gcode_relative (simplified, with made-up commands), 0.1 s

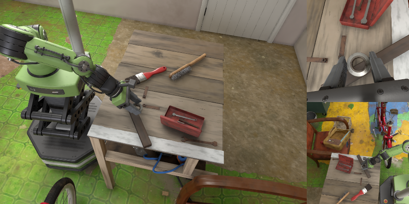R 206 475 69, -8 62 -78, 99 12 -1, 48. Camera 755 556 804, -62 -2 -78, -10 99 6

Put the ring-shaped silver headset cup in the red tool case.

G91 G1 X-1.7 Y20.5 Z-0.9 A-0.2 B-0.1 C-4.0 S38.5
